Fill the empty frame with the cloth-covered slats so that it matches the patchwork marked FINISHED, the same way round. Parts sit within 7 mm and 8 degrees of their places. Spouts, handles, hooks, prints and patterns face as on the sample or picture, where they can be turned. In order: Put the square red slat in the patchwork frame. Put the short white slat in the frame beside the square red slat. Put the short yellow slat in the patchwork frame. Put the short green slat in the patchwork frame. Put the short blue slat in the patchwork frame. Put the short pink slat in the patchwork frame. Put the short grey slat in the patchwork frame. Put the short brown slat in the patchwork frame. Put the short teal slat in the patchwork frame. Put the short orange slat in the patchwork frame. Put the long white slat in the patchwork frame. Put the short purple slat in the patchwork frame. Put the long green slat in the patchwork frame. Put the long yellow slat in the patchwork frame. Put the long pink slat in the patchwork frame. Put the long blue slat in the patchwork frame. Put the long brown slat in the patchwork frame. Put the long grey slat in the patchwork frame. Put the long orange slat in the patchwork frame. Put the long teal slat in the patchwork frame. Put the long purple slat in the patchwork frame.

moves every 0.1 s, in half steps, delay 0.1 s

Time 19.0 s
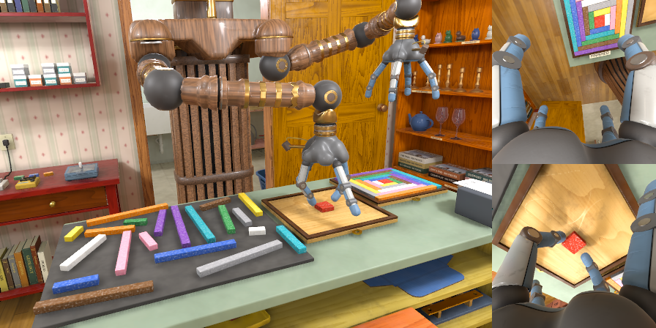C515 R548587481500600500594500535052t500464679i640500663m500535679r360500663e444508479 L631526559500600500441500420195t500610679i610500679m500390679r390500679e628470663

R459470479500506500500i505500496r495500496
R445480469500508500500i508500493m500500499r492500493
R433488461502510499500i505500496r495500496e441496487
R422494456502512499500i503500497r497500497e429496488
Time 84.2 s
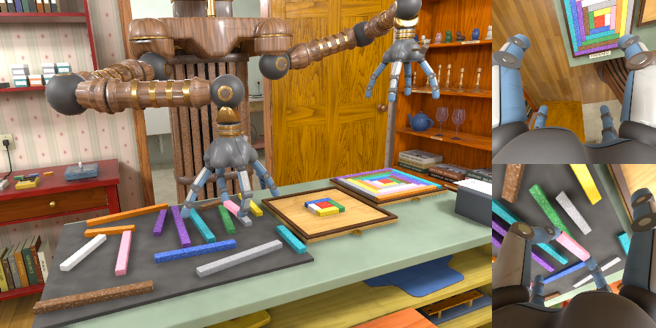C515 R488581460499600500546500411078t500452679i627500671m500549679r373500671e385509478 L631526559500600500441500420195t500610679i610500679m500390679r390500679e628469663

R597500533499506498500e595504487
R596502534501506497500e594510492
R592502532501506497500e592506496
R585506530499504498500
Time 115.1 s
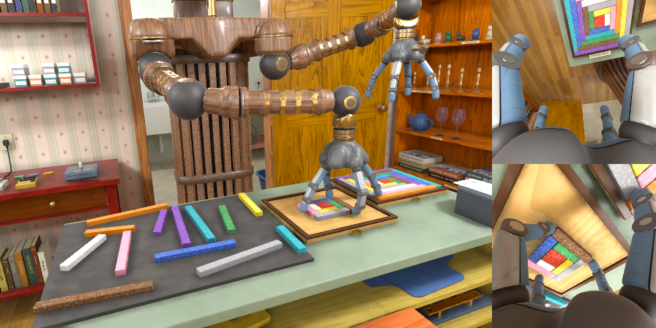C515 R562592482500600500536500407102t500439679i627500671m500561679r373500672e457516485 L631526559500600500441500420195t500610679i610500679m500390679r390500679e628469663

R497476502t500492500i508500495m500508500r492500495
R496468501t500488500i513500491m500513500r487500491
R490464492t500488500i514500490m500513500r486500489e502476496
R480466482i511500492r489500491
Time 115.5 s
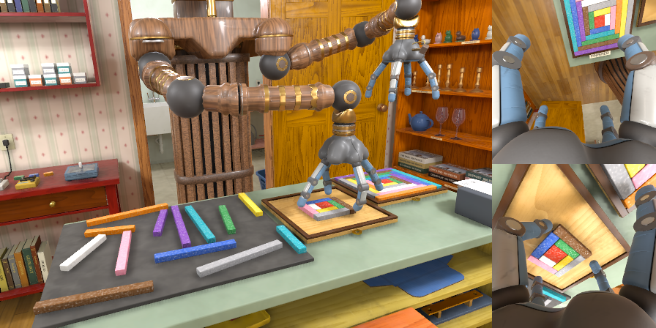C515 R562588482500600500536500407118t500431679i634500667m500568679r367500667e456514485 L631526559500600500441500420195t500610679i610500679m500390679r390500679e628469663

R466470467i507500495r493500494
R452480453i503500497r496500497
R439488442501502502500i501500499r498500498
R433492432i503500498r499500499e448498484
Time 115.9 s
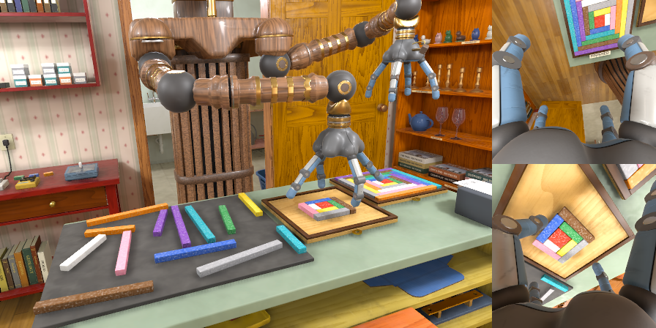C515 R555582475500600500536500407133t500423679i644500659m500576679r356500658e450511481 L631526559500600500441500420195t500610679i610500679m500390679r390500679e628469663

R429496427500502500500e446494484
R426500427i502500498e447496485
R428504428500502500500r499500500e449502489
R431506430e456504491
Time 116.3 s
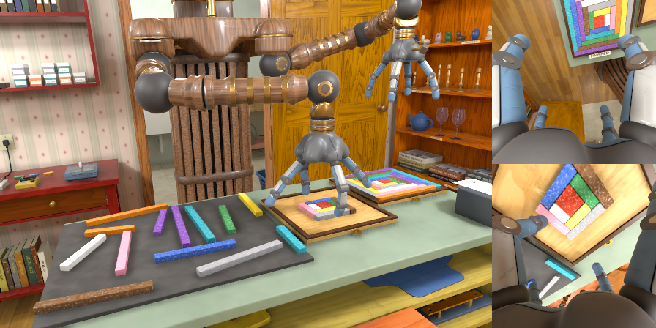C515 R540582459500600500535500406134t500423679i646500658m500576679r355500658e437510477 L631526559500600500441500420195t500610679i610500679m500390679r390500679e628469663

R436508437e462506494
R443510444498502501500e469508497
R453512455e477508498
R461514464e483508500 L497498502
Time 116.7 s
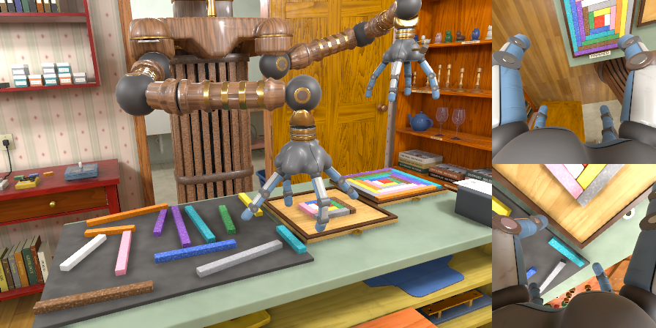C515 R527584445500600500534500406134t500423679i646500658m500577679r354500657e426511476 L631526559500600500441500420195t500610679i610500679m500390679r390500679e628469663

R469512472500502500500e490504499
R477508480
R487504487
R491502494
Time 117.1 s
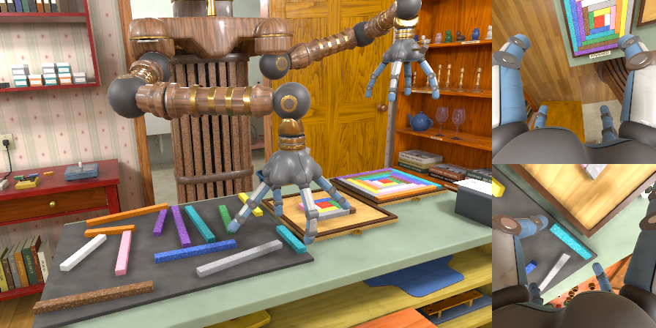C515 R520587438500600500533500406134t500423679i646500658m500577679r354500658e422512475 L631526559500600500441500420195t500610679i610500679m500390679r390500679e628469663

hold
hold
hold
R498506501
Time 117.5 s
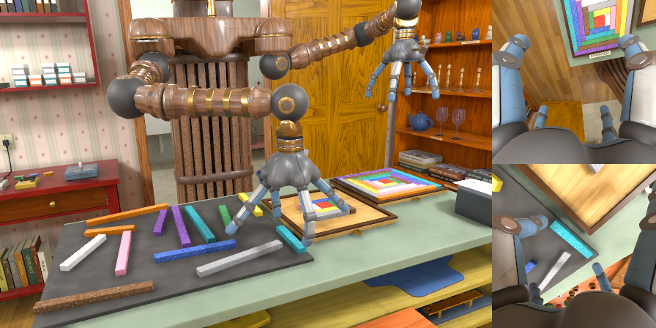C515 R519587437500600500533500406134t500423679i646500658m500577679r354500658e422512475 L631526559500600500441500420195t500610679i610500679m500390679r390500679e628469663

R498514501
R497520502
R497520502
R497516502
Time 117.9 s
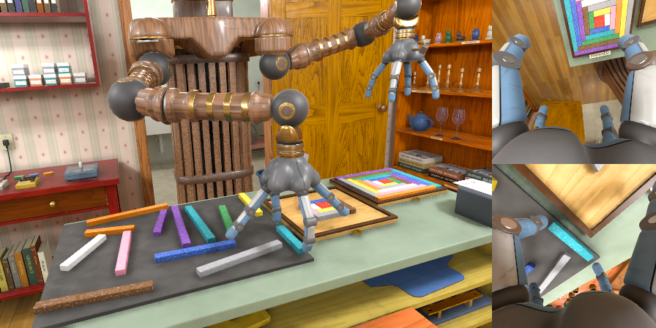C515 R519591437500600500533500405134t500423679i646500658m500577679r354500658e422514476 L631526559500600500441500420195t500610679i610500679m500390679r390500679e628469663

R497512502
R498506501
R498502501
hold
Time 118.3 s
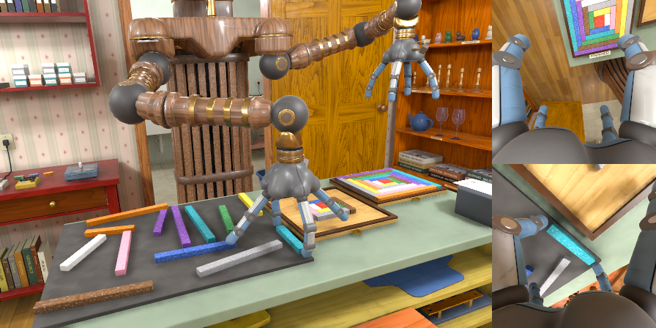C515 R520593437500600500533500405134t500423679i646500658m500577679r354500658e422516476 L631526559500600500441500420195t500610679i610500679m500390679r390500679e628469663

R497500502
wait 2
Rt500502500m500497500
Rt500508500m500495500
Rt500505500
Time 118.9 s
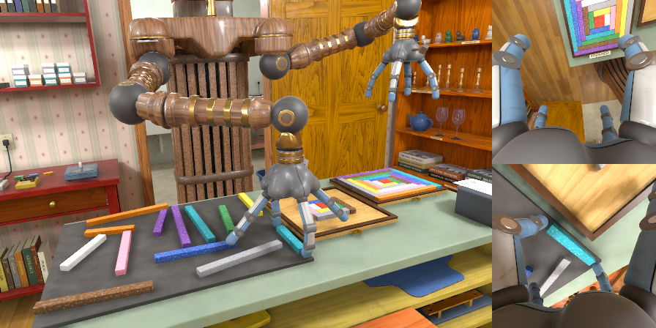C515 R519594437500600500533500405133t500424679i646500658m500576679r354500658e422516476 L631526559500600500441500420195t500610679i610500679m500390679r390500679e628469663

Rt500504500m500495500
Rt500504500m500495500
Rt500500499m500499500
Rt500503499i498500502m500495499r501500501
Rt500504499i493500506m500494499r505500504
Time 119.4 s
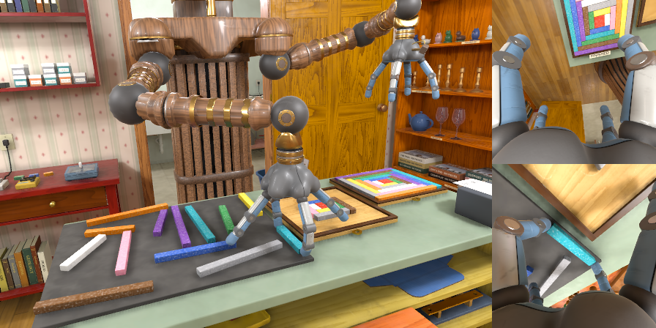C515 R519594437500600500533500405122t500430679i646500658m500571679r354500658e422516476 L631526559500600500441500420195t500610679i610500679m500390679r390500679e628469663

Rt500505500i493500506m500493500r507500506
Rt500505500i493500506r507500506
R498496501t500505500i493500505r508500506
R498490501i495500504r506500504
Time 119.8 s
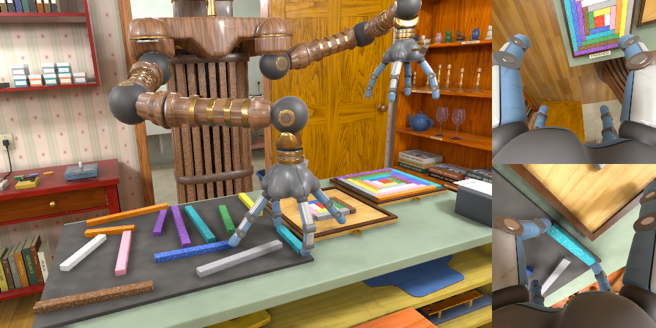C515 R519594437500600500533500405119t500431679i638500664m500570679r361500664e422516476 L631526559500600500441500420195t500610679i610500679m500390679r390500679e628469663

R497482502m500493499
R497472502i497500502r505500503
R497466502i500500499r506500504e505478497
R500464507498498501500i501500499r506500504
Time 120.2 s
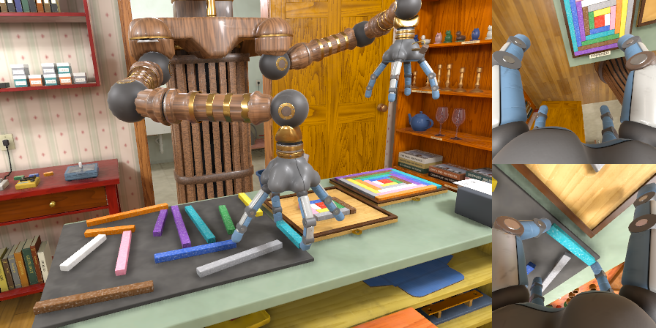C515 R519589437500600500533500406119t500431679i633500668m500570679r368500668e422514476 L631526559500600500441500420195t500610679i610500679m500390679r390500679e628469663

R505464514500492500500i498500501
R508470523500484500500i494500504
R510480532500476500500i495500503
R514488539500468500500i496500502r501500500
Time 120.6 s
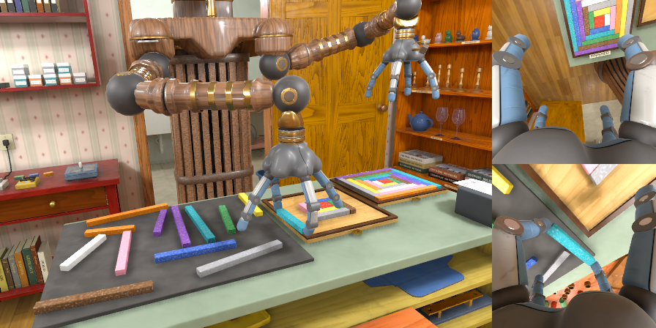C515 R521583441500600499541500409119t500431679i630500670m500570679r373500671e422510475 L631526559500600500441500420195t500610679i610500679m500390679r390500679e628469663

R517492544500464500500
R518496548500464500500e517494500
R519498550503464501500
R520498551503462501500
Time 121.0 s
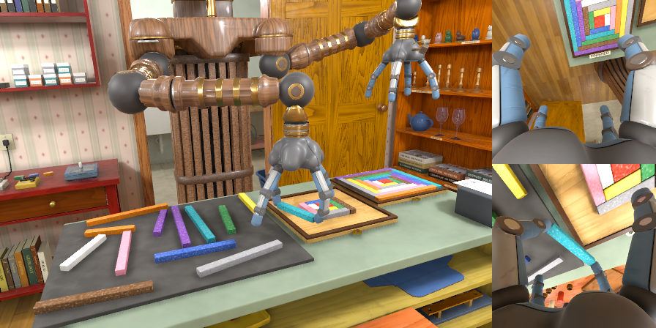C515 R525581450500600499564499423119t500431679i627500671m500570679r374500671e423509475 L631526559500600500441500420195t500610679i610500679m500390679r390500679e628469663

R520498551500462500500
R519498550500464500500
R519498550502464499500
R519498550502464499500e521498503
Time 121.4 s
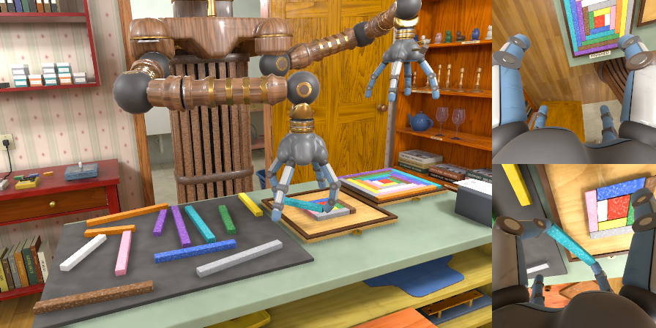C515 R530581461499600500583500444119t500431679i627500671m500570679r374500671e426509476 L631526559500600500441500420195t500610679i610500679m500390679r390500679e628469663

R520498551500464500500e521492503
R519498550500464500500
R519498550500464500500
R519500550502462499500
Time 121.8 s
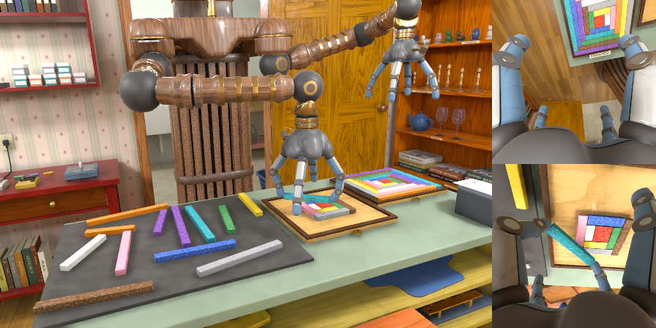C515 R535581472500600500595500469119t500431679i627500671m500570679r374500671e430508476 L631526559500600500441500420195t500610679i610500679m500390679r390500679e628469663

R519500550502462499500
R518502548500464500500e528498505
R517504547500464500500e528496505
R516508542500464500500
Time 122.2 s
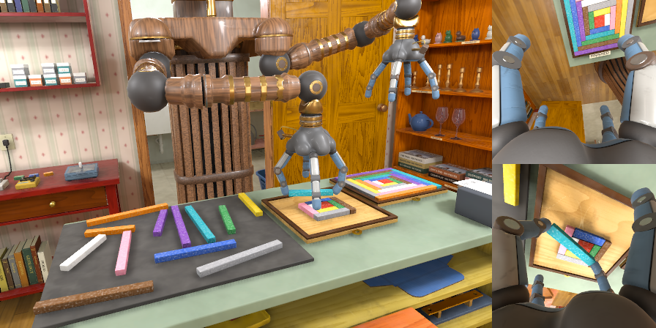C515 R540582483500600500600500498119t500431679i627500671m500570679r374500671e434509477 L631526559500600500441500420195t500610679i610500679m500390679r390500679e628469663

R513510537500464500500
R511510531500466500500
R508510526502470499500
R505510521502478499500
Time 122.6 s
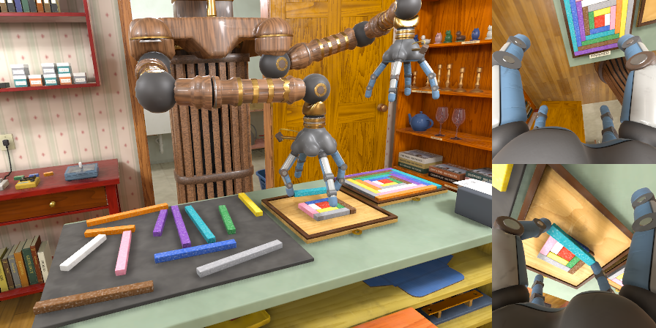C515 R543585490500600500597500524119t500431679i627500671m500570679r374500671e439509478 L631526559500600500441500420195t500610679i610500679m500390679r390500679e628469663

R503508515500484500500
R502504511500490500500
R500502507
R498500504500498500500
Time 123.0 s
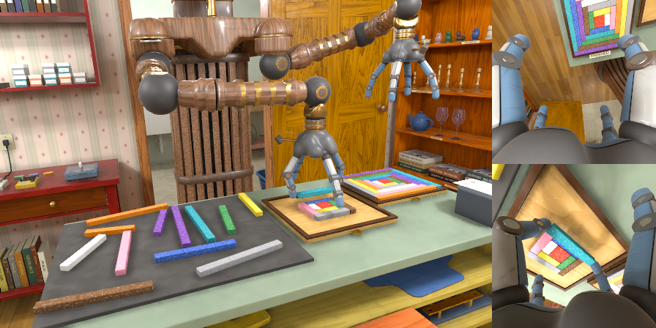C515 R544586493500600500594500535119t500431679i627500671m500570679r374500671e441511479 L631526559500600500441500420195t500610679i610500679m500390679r390500679e628469663

hold
hold
R497506502499500498500e503498501
R497514502
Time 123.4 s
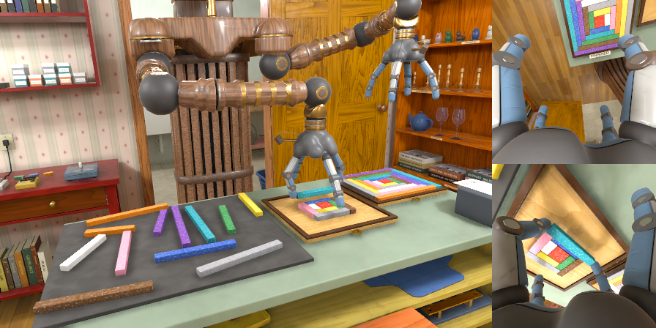C515 R544587493500600500593500536119t500431679i627500671m500570679r374500671e441511479 L631526559500600500441500420195t500610679i610500679m500390679r390500679e628469663

R497518502
R497518502
R498514501
R499508498
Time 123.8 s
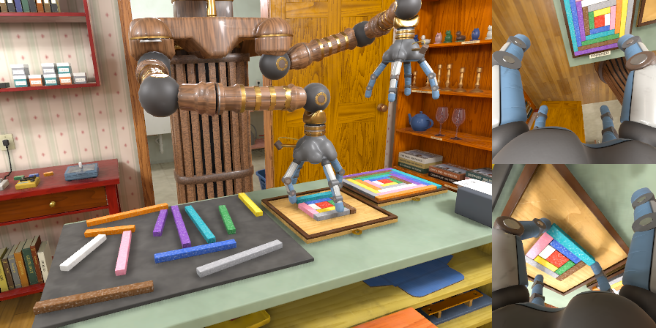C515 R544591493500600500593500536119t500431679i627500671m500570679r374500671e440512479 L631526559500600500441500420195t500610679i610500679m500390679r390500679e628469663

R499504498
R499502498
hold
hold
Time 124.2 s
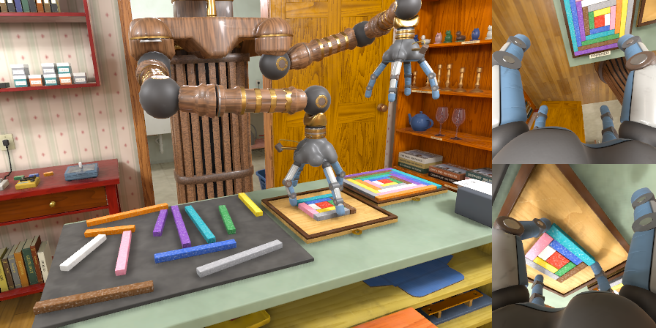C515 R544592493500600500593500536119t500431679i627500671m500570679r374500671e441513479 L631526559500600500441500420195t500610679i610500679m500390679r390500679e628469663

hold
Rt500502500m500497500
Rt500499500m500499500
R497500502m500501500
Rt500499500m500502500
R498494501t500498500m500503500
R497486499t500497500m500503500
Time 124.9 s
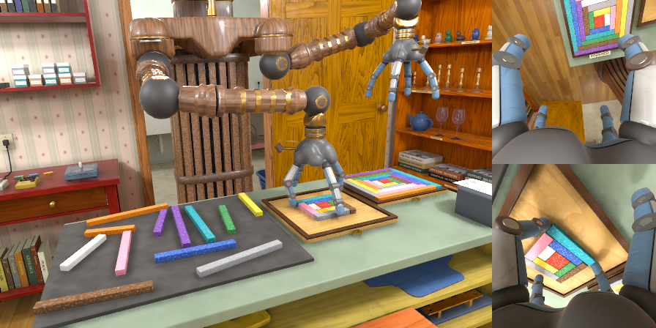C515 R544592493500600500593500536123t500429679i627500671m500571679r374500671e441513479 L631526559500600500441500420195t500610679i610500679m500390679r390500679e628469663

R497476502t500494500i508500495m500505500r492500495
R496470501t500496500i513500491r487500492
R486464497i513500491r487500491
R472464495i510500492r489500492e480476492
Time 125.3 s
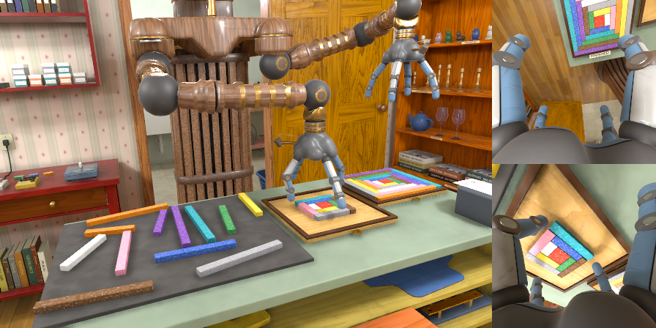C515 R544587493500600500593500536133t500424679i636500665m500576679r364500665e440512479 L631526559500600500441500420195t500610679i610500679m500390679r390500679e628469663

R452472489i507500495r493500494
R432480485500502500500r495500496
R417488481500504500500i502500498
R406494479500504500500i501500499e411498490
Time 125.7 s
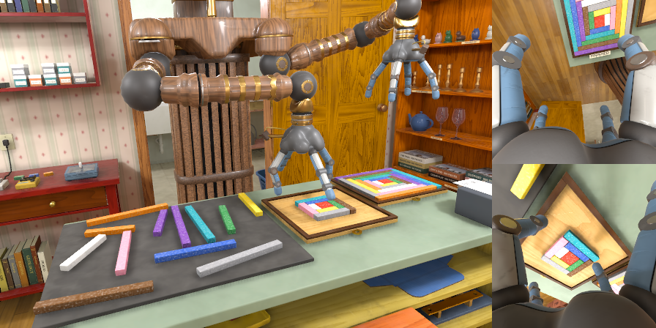C515 R532582490501600499594500535133t500424679i645500658m500576679r355500658e431508476 L631526559500600500441500420195t500610679i610500679m500390679r390500679e628469663

R398496477501504502500e406496493
R397498476501504502500e407498498
R397500476501504502500e403502503
R394498475501504502500e402500508
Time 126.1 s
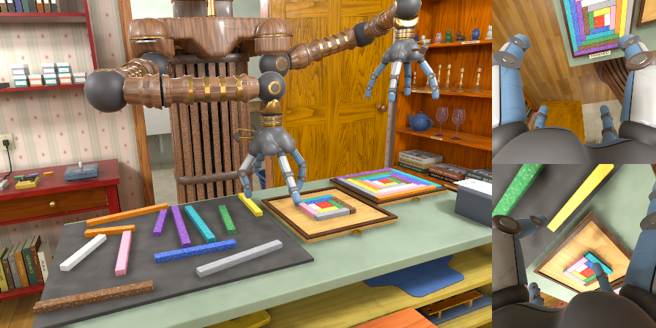C515 R511582484501600499595500532133t500424679i646500657m500576679r354500658e409508474 L630526559500600500441500420195t500610679i610500679m500390679r390500679e628469663

R394498475501504502500e398498513
R395500477501504502500e406496518
R395500477501504502500e405498523
R396498474501504502500e404500529
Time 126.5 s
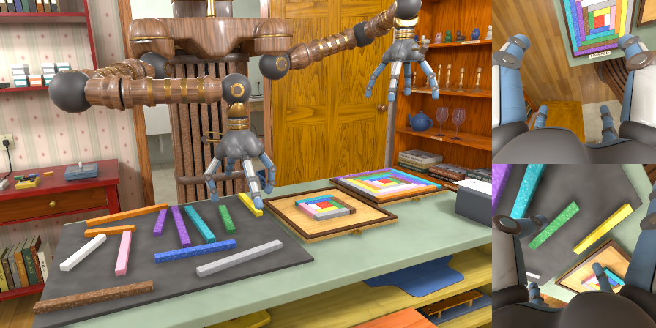C515 R488581479501600499596499529133t500424679i646500657m500576679r354500658e386507477 L631526559500600500441500420195t500610679i610500679m500390679r390500679e628469663

R396498474501504502500e404496533
R394498475501504502500e409492537
R395500477501504502500e414496541
R396500474498504501500e419496545
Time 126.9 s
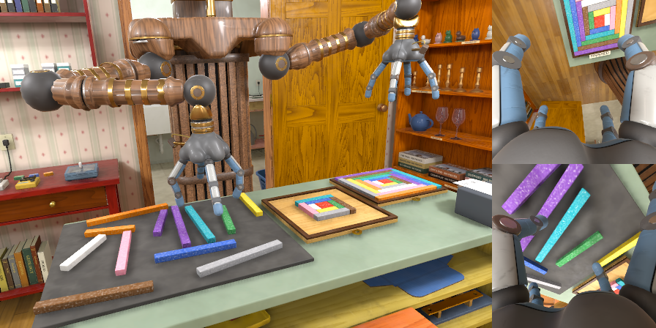C515 R465581473501600500596499526133t500424679i646500657m500576679r354500658e364506485 L631526559500600500441500420195t500610679i610500679m500390679r390500679e628469663

R396498474498504501500e421494548
R394498475501504502500e425492550
R395500477501506502500e428494554
R397502476e433494555
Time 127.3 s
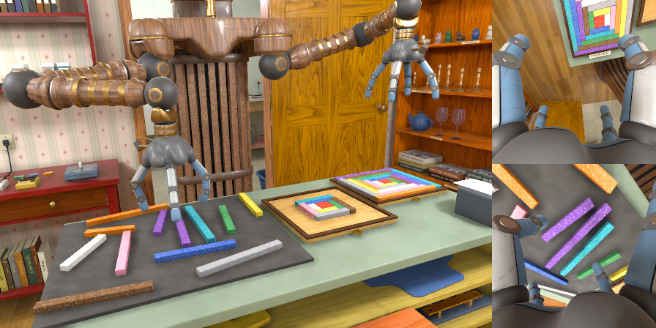C515 R443581467500600500597500523133t500424679i646500657m500576679r354500658e345505496 L631526559500600500441500420195t500610679i610500679m500390679r390500679e628469663

R399504476500504500500e440498555
R402506477500504500500e446498553
R412510480498504501500e458498545
R423512482499504503500
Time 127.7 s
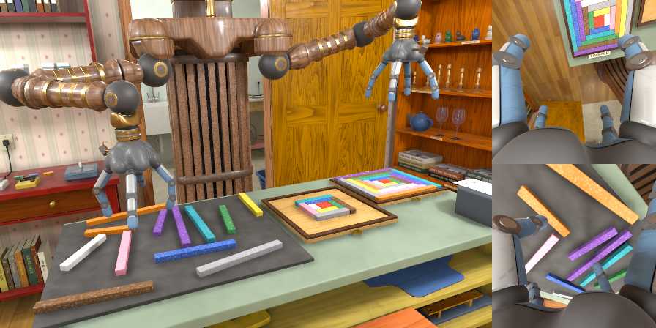C515 R421583461501600500598499520133t500424679i646500657m500576679r354500658e330505509 L630526559500600500441500420195t500610679i610500679m500390679r390500679e628469663

R435512486499504503500
R447514490500504500500
R458512492500504500500
R469508494
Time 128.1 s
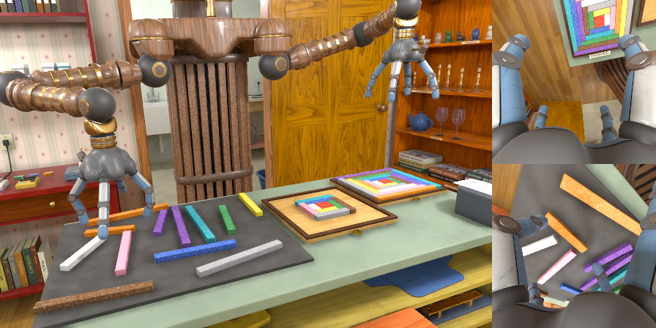C515 R408586458501600500598499518133t500424679i646500657m500576679r354500658e323506518 L630526559500600500441500420195t500610679i610500679m500390679r390500679e628469662

R481506496
R490504499
hold
hold
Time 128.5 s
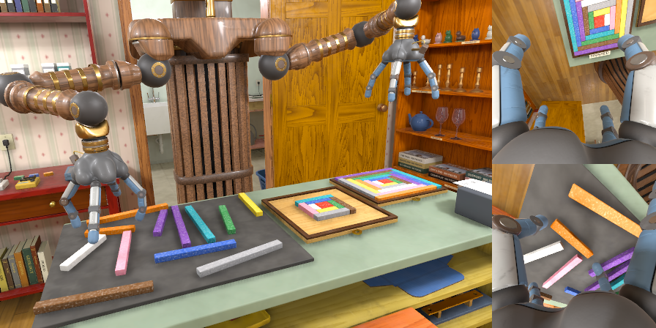C515 R404587457500600500599500517133t500424679i646500657m500576679r354500658e322507520 L630526559500600500441500420195t500610679i610500679m500390679r390500679e628469662

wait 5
R501506502500502500500
R501516502
R499520503e502508499
R498520501e502508499
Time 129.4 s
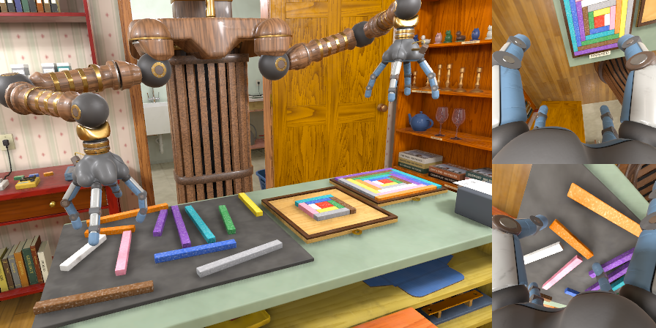C515 R405589457500600500599500516133t500424679i646500657m500576679r354500658e322508520 L630526559500600500441500420195t500610679i610500679m500390679r390500679e628469662

R498516501e502510499
R499514503e502510499
R498508501e502506499
R498504501498502501500e504500495
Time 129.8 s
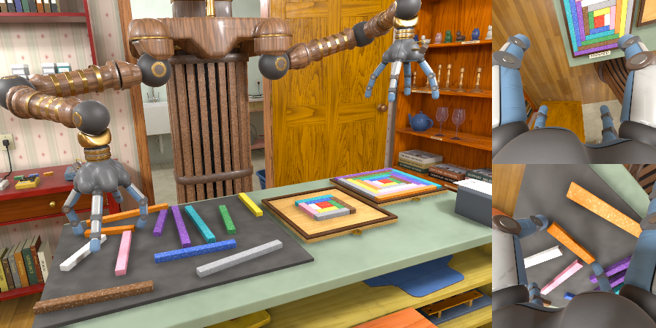C515 R405593457500600500599500516133t500424679i646500657m500576679r354500658e322509520 L630526559500600500441500420195t500610679i610500679m500390679r390500679e628469662

hold
hold
hold
hold
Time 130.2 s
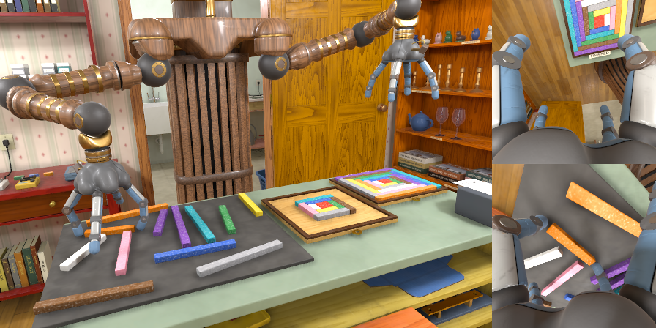C515 R404593457499600500599501515133t500424679i646500657m500576679r354500658e322509520 L630526559500600500441500420195t500610679i610500679m500390679r390500679e628469662

Rt500505500m500495500
hold
R498500501t500505500m500495500
Rt500505500m500495500
Rt500505500m500495500
Rt500502500i498500501
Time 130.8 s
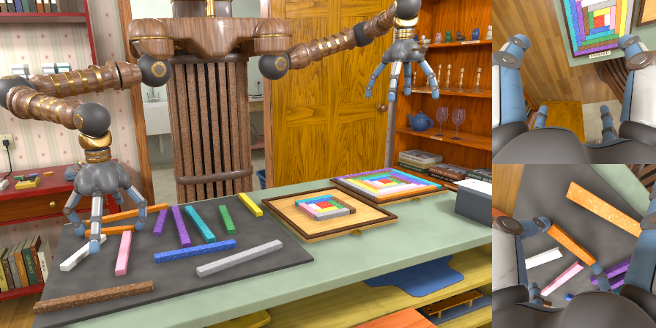C515 R404594457500600500599500515121t500430679i646500657m500571679r354500658e322509520 L630526559500600500441500420195t500610679i610500679m500390679r390500679e628469662

R501500502t500503499i493500506m500493499r504500504
Ri492500506r507500506
Rt500505500i492500506m500493500r508500506
Rt500505500i492500506r506500505
R497494502i494500505r506500505
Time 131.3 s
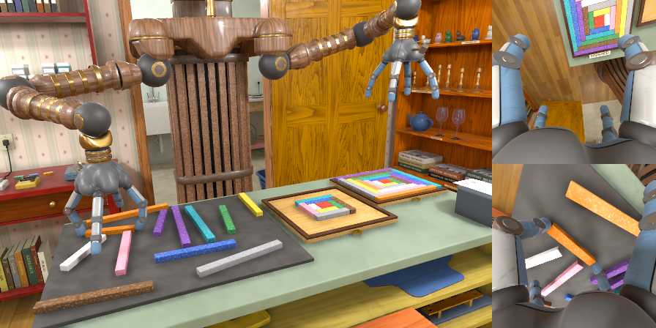C515 R405594457500600500599500515120t500430679i638500664m500569679r361500663e322509520 L630526559500600500441500420195t500610679i610500679m500390679r390500679e628469662

R498486501i494500504r506500504
R498478501i493500504m500493499r502500501
R499470503
R505464504i497500502r503500502
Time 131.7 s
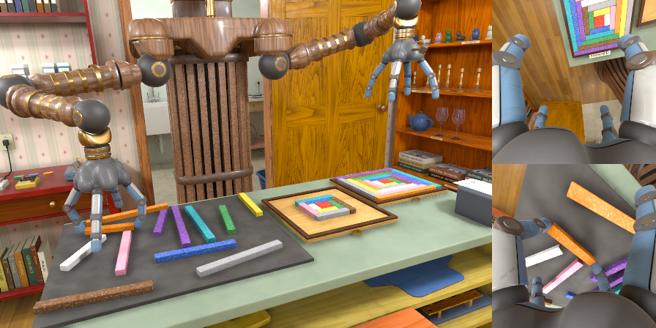C515 R405591457500600499599500515119t500431679i629500670m500570679r368500668e322508520 L630526559500600500441500420195t500610679i610500679m500390679r390500679e628469662

R518462505500504500500
R535468505500510500500
R552476509502516499500e525492466
R570484511502520499500e536494454
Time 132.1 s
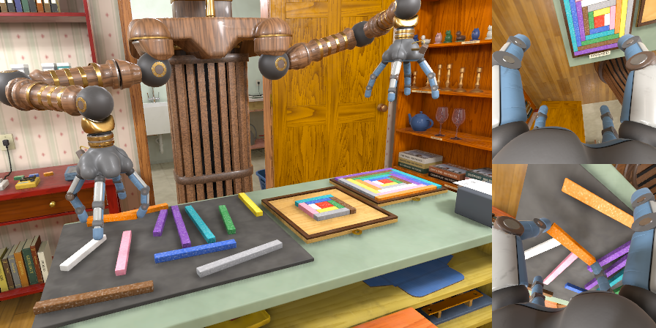C515 R409584458500600499599501512119t500431679i627500671m500569679r370500670e323505517 L630526559500600500441500420195t500610679i610500679m500390679r390500679e628469662

R585490512500526500500e550504445
R595494513500528500500e558508439
R598498513499528498500e565510439
R599502515499528498500e566512441
